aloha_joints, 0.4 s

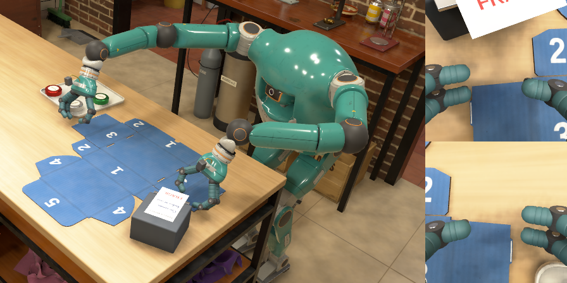R joints 109 56 -69 45 -83 59 -90, 796 -278 830, 48 25 -84, 24 -96 -14, 45, tips 0 -32 130, 12 31 131, -12 31 131. L joints 112 67 -78 86 -106 58 -32, 718 218 832, 54 -10 -84, 7 -98 16, 46, tips 0 32 130, 12 -31 131, -12 -31 131. Torso joints 330. Base. Camera 1459 979 1716, -61 -58 -54, -75 64 15
[1.955, 1.175, -1.369, 1.504, -1.846, 1.012, -0.565, 0.37, 0.000, 0.032, 0.130, 0.012, -0.031, 0.131, -0.012, -0.031, 0.131, 1.910, 0.977, -1.212, 0.791, -1.445, 1.030, -1.578, 0.36, 0.000, -0.032, 0.130, 0.012, 0.031, 0.131, -0.012, 0.031, 0.131, 0.330, 0.000, 0.000, 0.000]

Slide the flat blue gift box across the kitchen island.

[1.909, 1.161, -1.379, 1.489, -1.877, 0.968, -0.557, 0.37, 0.000, 0.032, 0.129, 0.012, -0.031, 0.131, -0.012, -0.031, 0.131, 1.869, 0.938, -1.205, 0.754, -1.440, 0.987, -1.609, 0.37, 0.000, -0.032, 0.130, 0.012, 0.031, 0.131, -0.012, 0.031, 0.131, 0.329, 0.000, 0.000, 0.000]
